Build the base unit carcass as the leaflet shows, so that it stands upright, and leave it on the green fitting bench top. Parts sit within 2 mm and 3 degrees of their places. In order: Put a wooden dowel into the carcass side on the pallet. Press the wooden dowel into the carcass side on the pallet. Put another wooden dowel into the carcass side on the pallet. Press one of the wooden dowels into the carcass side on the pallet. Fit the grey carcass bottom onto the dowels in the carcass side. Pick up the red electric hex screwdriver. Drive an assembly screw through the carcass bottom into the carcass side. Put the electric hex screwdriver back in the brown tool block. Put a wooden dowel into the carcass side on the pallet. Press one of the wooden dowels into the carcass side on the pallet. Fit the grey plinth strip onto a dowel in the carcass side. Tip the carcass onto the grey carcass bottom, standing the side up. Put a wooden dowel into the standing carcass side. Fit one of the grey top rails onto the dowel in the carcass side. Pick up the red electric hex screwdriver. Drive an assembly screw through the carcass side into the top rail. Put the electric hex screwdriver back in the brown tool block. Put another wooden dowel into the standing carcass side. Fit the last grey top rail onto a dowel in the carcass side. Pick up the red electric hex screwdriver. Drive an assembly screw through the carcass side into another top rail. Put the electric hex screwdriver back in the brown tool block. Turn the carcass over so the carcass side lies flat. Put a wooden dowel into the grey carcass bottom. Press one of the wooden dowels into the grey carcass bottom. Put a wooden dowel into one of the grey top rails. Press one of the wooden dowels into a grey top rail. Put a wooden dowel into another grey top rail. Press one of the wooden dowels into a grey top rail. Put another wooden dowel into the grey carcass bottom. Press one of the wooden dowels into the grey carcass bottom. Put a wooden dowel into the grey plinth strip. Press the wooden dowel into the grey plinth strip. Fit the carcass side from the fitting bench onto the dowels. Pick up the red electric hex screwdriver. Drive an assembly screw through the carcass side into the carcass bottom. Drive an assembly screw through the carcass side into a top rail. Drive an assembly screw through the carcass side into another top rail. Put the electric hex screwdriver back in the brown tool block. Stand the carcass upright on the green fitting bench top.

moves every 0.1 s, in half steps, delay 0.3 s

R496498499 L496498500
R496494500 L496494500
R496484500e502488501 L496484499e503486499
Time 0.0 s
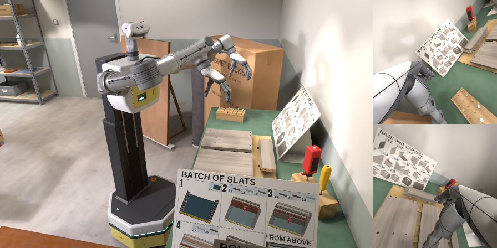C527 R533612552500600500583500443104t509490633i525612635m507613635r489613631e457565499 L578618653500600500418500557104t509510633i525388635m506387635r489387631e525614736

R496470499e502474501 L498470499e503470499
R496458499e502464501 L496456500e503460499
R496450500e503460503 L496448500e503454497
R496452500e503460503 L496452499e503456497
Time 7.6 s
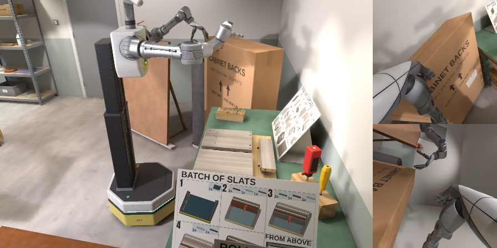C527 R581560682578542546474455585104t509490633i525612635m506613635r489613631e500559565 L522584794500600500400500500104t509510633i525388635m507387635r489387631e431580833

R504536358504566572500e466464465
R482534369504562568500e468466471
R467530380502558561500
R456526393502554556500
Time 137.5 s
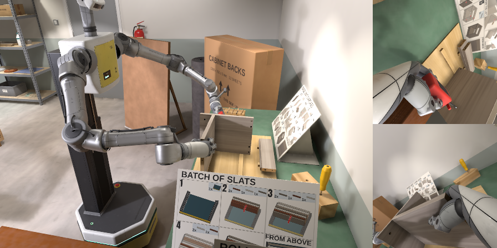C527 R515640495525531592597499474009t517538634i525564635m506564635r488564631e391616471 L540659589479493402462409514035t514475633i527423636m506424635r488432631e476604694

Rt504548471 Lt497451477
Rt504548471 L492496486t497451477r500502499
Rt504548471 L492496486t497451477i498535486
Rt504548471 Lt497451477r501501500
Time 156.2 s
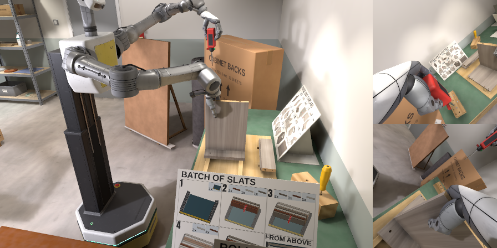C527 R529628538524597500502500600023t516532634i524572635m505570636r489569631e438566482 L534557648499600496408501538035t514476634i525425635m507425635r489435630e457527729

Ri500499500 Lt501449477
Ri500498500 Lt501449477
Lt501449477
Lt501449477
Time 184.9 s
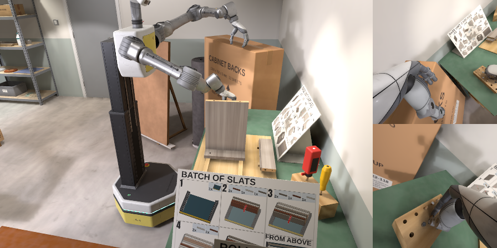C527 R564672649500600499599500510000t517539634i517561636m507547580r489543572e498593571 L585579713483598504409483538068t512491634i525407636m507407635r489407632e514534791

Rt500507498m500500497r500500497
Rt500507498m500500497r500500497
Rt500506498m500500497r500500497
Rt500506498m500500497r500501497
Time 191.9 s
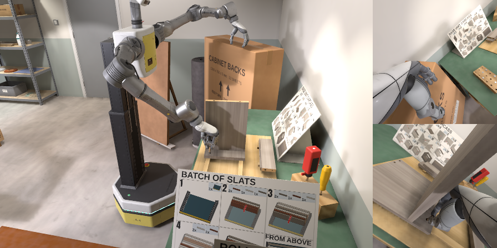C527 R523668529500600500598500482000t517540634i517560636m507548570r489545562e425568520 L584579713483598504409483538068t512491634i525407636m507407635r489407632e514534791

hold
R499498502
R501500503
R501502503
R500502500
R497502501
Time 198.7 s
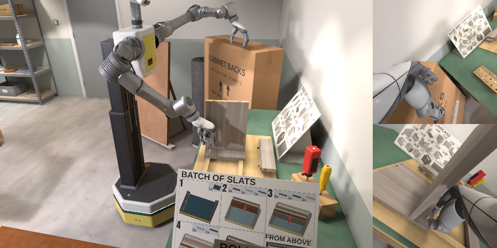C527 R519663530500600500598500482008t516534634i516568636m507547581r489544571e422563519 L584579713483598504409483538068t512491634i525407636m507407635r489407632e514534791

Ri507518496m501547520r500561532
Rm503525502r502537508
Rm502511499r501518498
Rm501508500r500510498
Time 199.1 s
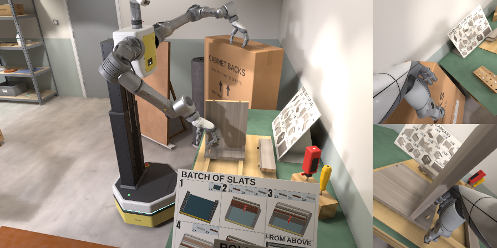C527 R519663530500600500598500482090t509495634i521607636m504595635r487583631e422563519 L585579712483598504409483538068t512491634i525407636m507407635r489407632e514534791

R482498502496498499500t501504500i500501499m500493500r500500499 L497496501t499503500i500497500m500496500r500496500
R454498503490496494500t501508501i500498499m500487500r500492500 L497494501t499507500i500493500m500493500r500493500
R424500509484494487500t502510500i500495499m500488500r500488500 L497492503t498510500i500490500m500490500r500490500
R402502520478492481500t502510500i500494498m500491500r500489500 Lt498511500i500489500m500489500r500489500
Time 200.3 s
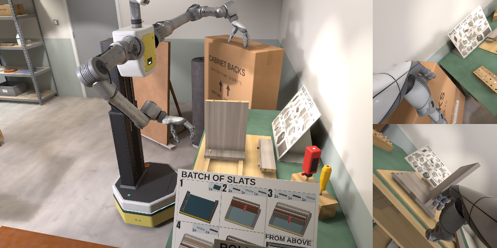C527 R491664549544586476589454499054t513516634i525588635m506583635r489584632e396575522 L585578713483598504409483538104t509510633i524392636m507387636r489386632e514533791

R524506604507486455500t501511499i500495500m500498500e513616533
R529506603510486459500t500500501i500499500m500499500e523612539
R534508601510486463500t500500501m499500500
R541506599509484465500t500498500i500501500m500501500 L497498501
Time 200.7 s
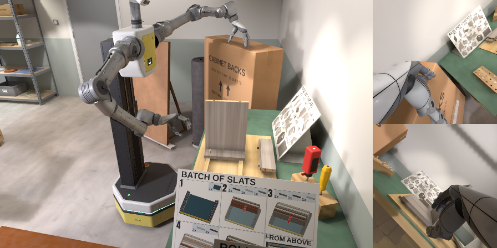C527 R493664570573566482568427505047t513519634i525582635m507581635r489581632e395599528 L584578713483599504409483538104t509510633i525388635m507387636r489386632e514533791

R546504597509484467500
R549504594509486471500t500501500i500499500
R551506589509486476500m500499500
R552504582508488479500
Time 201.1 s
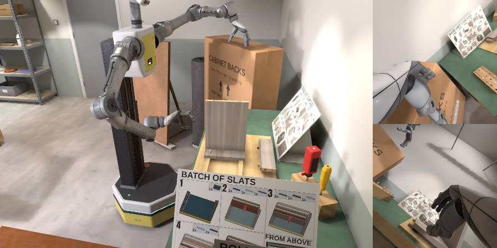C527 R502664593590543495543410505043t514522634i525580635m506580635r489581632e403621538 L585578713483599504409483538104t509510633i525388635m507387636r489386632e514533791

R542502568507490483500
R530500550502492488500
R517500528503494493500
R505500510
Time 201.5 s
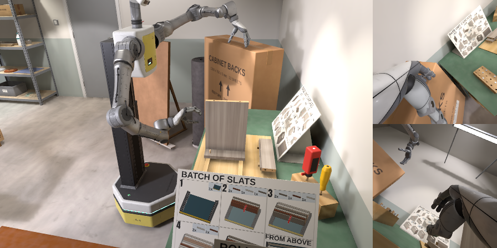C527 R514665612597525505525403502042t514522634i525580635m506580635r489581632e416635550 L585578713483598504409483538104t509510633i525388635m507387636r489386632e514533791

hold
hold
hold
hold
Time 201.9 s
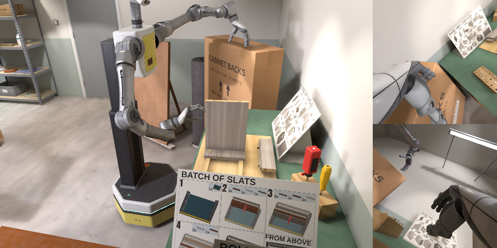C527 R517665618598520509520402501041t514522634i525580635m506579635r489581632e419638552 L585578713483598504409483538104t509510633i525388635m507387636r489386632e514533791

hold
R499498497
hold
hold
hold
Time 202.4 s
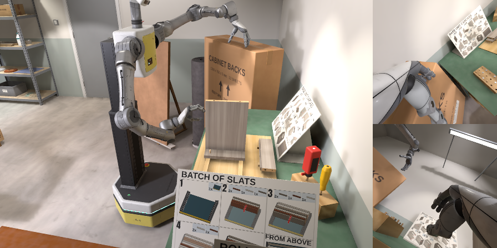C527 R517665618597521509520402501041t514522634i525580635m506579635r489581632e419637552 L585578713483598504409483538104t509510633i525388635m507387636r489386632e514533791

B500498499
B502492497
R496500499 B504483493
R497502492500500500500 B506474489
R497502490 B507465486
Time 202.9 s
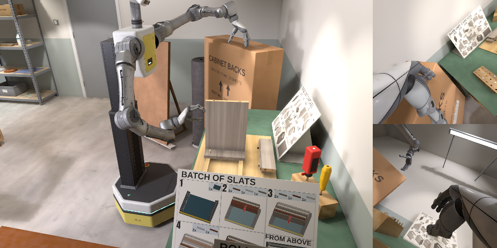C527 R517665617597521509521402502041t514522634i525580635m506579635r489581632e419637551 L585578712483599504409483538104t509510633i525388635m507387636r489386632e515533789

B509458483
B510451479
B511445477
B512440475
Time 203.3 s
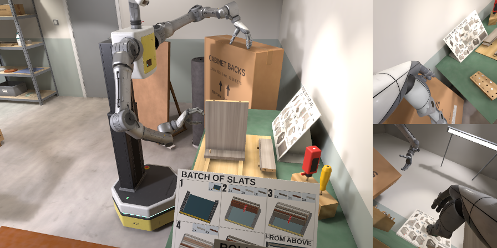C527 R515665600598521505521402501041t514522634i525580635m506579635r489581632e413637535 L586578692483598504411483542104t509510633i525388635m507387636r489386632e519533769

B512436473
B513434472
B513434472
B513433472
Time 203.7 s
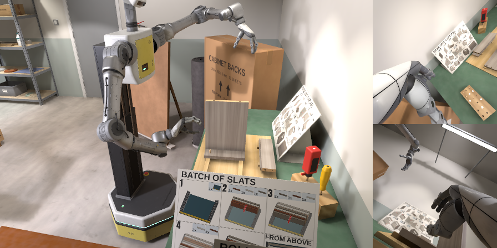C527 R508665567598521498521402500041t514522634i525580635m506579635r489581632e401637509 L585578654484599505414483548104t509510633i525388635m507387636r489386632e525533734

B513434473
B513437474
B511442475
B510447477
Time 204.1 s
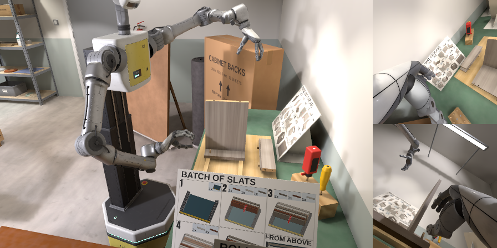C527 R496665529597521490521402498041t514522634i525580635m506579635r489581632e385637480 L581578609484598507418483555104t509510633i525388635m507387636r489386632e528533694

B510453480
B509461484
B507468487
B505476490
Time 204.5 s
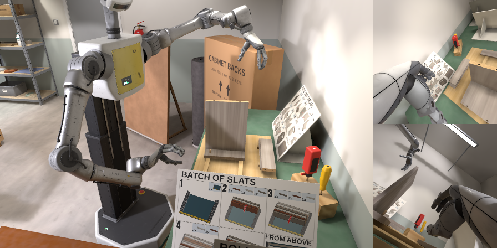C527 R484665497596521483520402496041t514522634i525580635m506579635r489581632e370637459 L574578570485598509423483561104t509510633i525388635m507387636r489386632e527533662

B503485493
hold
hold
hold
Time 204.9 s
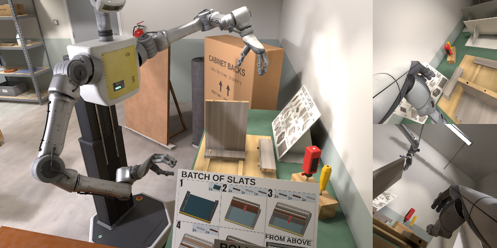C527 R477665481596521479520402495041t514522634i525580635m506579635r489581632e363637449 L570578551485598509425483564104t509510633i525388635m507387636r489386632e527533647

hold
hold
hold
hold
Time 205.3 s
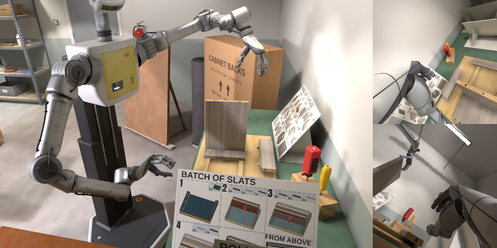C527 R476665481595521479520402496041t514522634i525580635m506579635r489581632e363637449 L570578551485599509425483564104t509510633i525388635m507387636r489386632e527533646

hold
hold
hold
R511518500 L493518480500494500500
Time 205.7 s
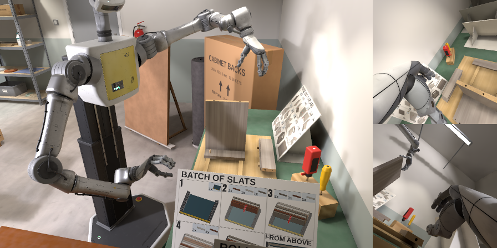C527 R476665481595521479520402495041t514522634i525580635m506579635r489581632e363637449 L570578550485598509425483564104t509510633i525388635m507387636r489386632e527533646

R522540500 L486538454502488501500
R527552496 L482556435502484501500
R528558494 L482566424502480501500
R521546495 L479570421502480501500
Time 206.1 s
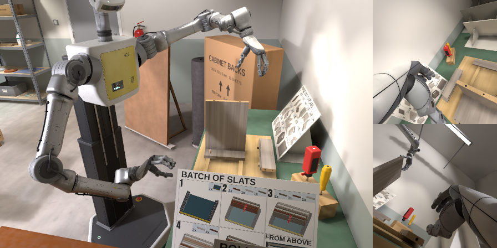C527 R478668481596520479520402495041t514522634i525580635m506579635r489581632e366640450 L569581548485598508423483562104t509510633i525388635m507387636r489386632e529535642

R514530497 L476568422500480500500
R504514500 L476568424501480498500e521532414
L476570422501480498500e516534408
L477570420500482500500e512540408
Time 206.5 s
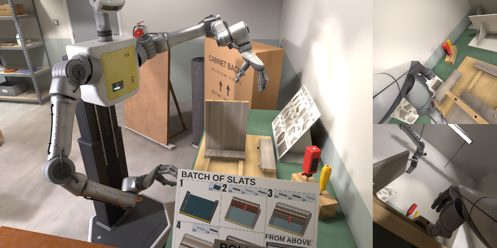C527 R484679480596520479519402495041t514522634i525579635m506579635r489581632e373644455 L565596531482598508415481550104t509510633i525388635m507387636r489386632e535542627

L479572421500484500500
L479570421500486500500
L478570423500488500500
L478570423501490498500
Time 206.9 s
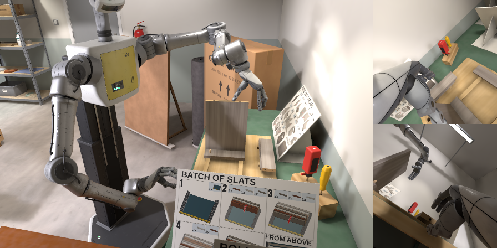C527 R484680480596521479520402495041t514522634i525579635m506579635r489581632e373644455 L561612513481598506409480536104t509510633i525388635m507387636r489386632e538550607

L478570423501492498500
L478570423499492497500e477550410
L480570424498494499500e471544409
L480568424498496499500
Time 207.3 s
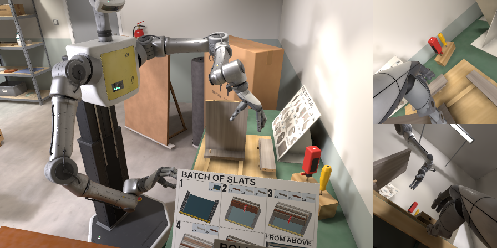C527 R484680479595521479520402495041t514522634i525579635m506579635r489581632e373644455 L557627496480598506406479528104t509510633i525388635m507387636r489386632e536561587

L480568424499496497500
L480570424499496497500
L481570426498496499500
L483574438
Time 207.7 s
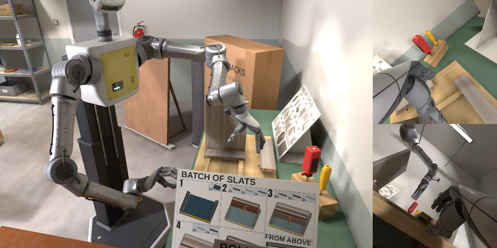C527 R484680479595521479520402495041t514522634i525579635m506579635r489581632e373644455 L552643478479598506405478524104t509510633i525388635m507387636r489386632e528571567

L487578456497498497500
L495562481
R500498504 L499542497
L502522505
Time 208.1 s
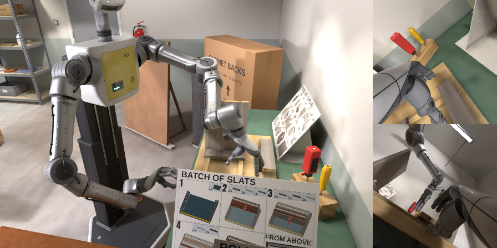C527 R484680479595521479520402495041t514522634i525579635m506579635r489581632e373644455 L549660462478597506405478521104t509510633i525388635m507387636r489386632e514584550

hold
hold
hold
R502498501t500502500i500499500m500499500r500498500 L499512504e488508487
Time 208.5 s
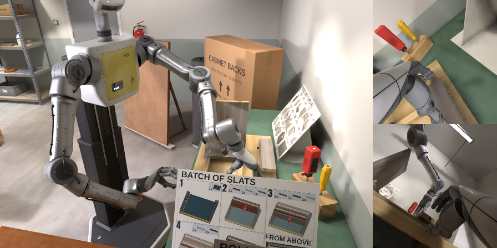C527 R484680480595521479520402495041t514522634i525579635m506579635r489581632e373644455 L549669461480598505405479521104t509510633i525388635m507387636r489386632e511588548

R506498500t500504499r500496500 L499528504e479516483
R508498501t501514497i500493499m500496499 L498532506
R508498501t500501500i500498500m500498500 L493528506
R508498501500498500500t500508499i500496500m500498500 L479518509500498500500
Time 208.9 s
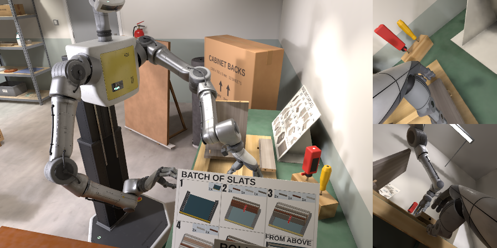C527 R485680479595521479520402495040t514523634i525579635m506579635r489580632e374644455 L549671461480598504404479521104t509510633i525388635m507387636r489386632e509590547

R506498500t499494502i500502501m500500501 L463506513
R504498501 L456498515
R504496501t499494501 L456498513
R504496501 L461498511
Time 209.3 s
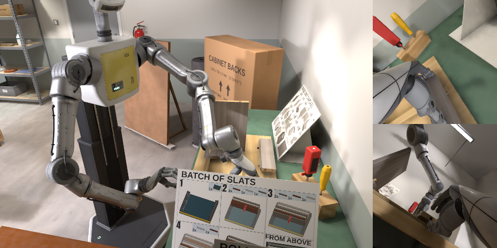C527 R487681479596521479520402495029t515530633i525575635m506576635r489577632e375644455 L546676461480598504404479520104t509510633i525387635m507387636r489386632e510592549

L466498510
R501500503 L480498507
hold
Lm499503500
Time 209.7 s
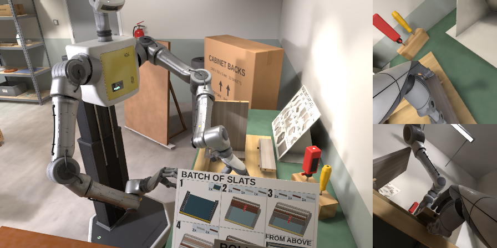C527 R488680479596521480520402495036t514525635i525577636m506577636r489577632e376644455 L537676463480598504404480520104t509510633i525387635m507387636r489386632e513592552

Li499502501m499504500
Lm499505500
hold
R499496504 Li500503501m500504501
Lm500504501
hold
Li500503501
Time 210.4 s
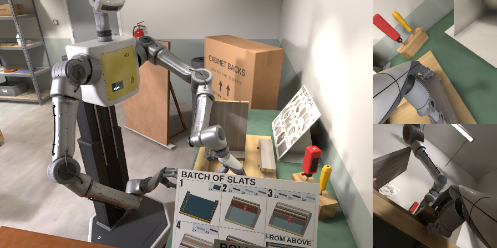C527 R488681479596521480520402495036t514525635i525577636m506577636r489577632e376644455 L536676463480598504404480521104t509510633i525386634m506386634r489386632e513592553

Lm501504501
hold
Rt501505500i500495500m500496500r500496500 L497488503e501488498
Rt501507500i500494500m500495500r500494500 L499464504m500504501e510476497
Ri500493500m500495500 L503450503i500501500m500502501e513470501
Rt501505500i500493500m500494500r500494500 L503456503i500498499m500499500
